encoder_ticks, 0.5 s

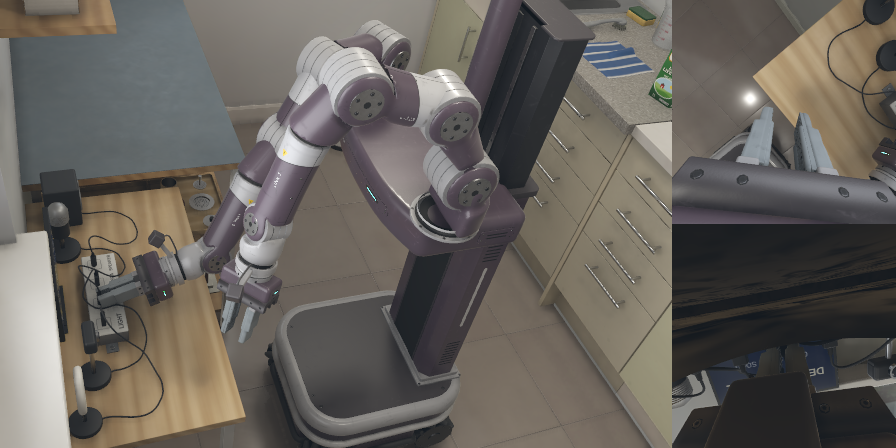R joints -26 83 50 16 -153 48 -14, 652 21 665, 97 10 -23, -10 99 0, 9. L joints 0 28 32 104 -75 11 -66, 447 232 772, 22 19 -96, 66 -76 0, 27. Torso joints 623. Base. Camera 694 982 1806, -34 -64 -69, -93 33 15
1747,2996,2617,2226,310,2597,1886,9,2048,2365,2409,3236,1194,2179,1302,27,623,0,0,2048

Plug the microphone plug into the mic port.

1747,2995,2617,2227,310,2597,1886,22,2048,2365,2409,3236,1194,2179,1302,27,623,0,0,2048
